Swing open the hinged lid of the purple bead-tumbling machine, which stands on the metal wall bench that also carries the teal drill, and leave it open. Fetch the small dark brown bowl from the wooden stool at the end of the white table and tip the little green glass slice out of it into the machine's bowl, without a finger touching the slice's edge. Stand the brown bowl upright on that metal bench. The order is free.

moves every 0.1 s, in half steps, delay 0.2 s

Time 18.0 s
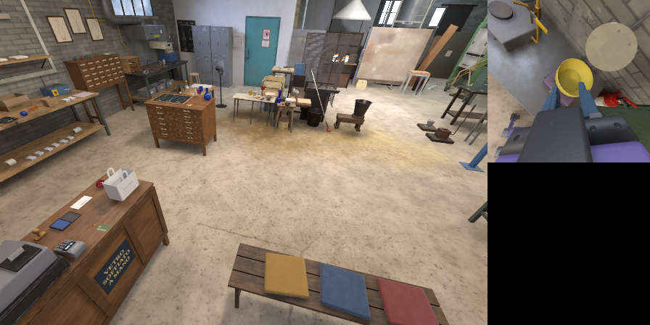C536 R314678000513572432434455440037e295591081

B487507554
B491506543
B494504530
R495498497 B496502516
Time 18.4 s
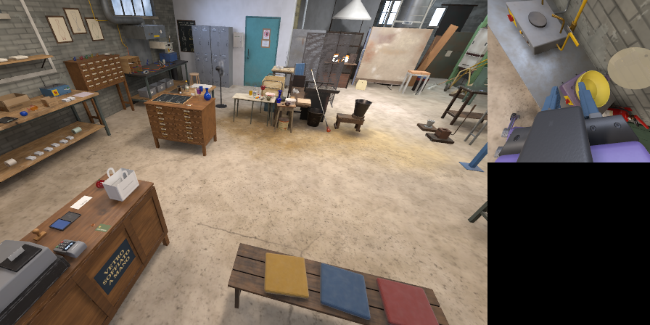C536 R338677009525572435445455429037e304591089

B498500506
B500500504
B501500508
B501501514
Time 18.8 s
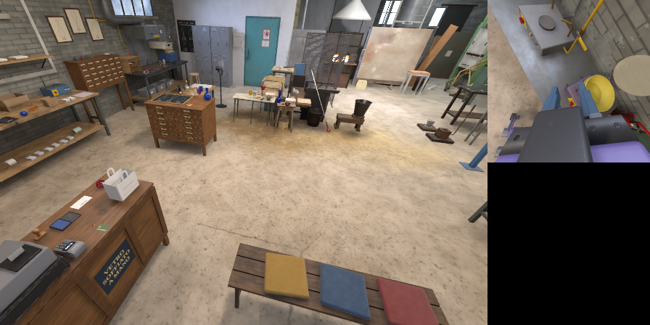C536 R343677013528572437449455427037e306591092

B500501519
B500501524
B501501529
B501502534
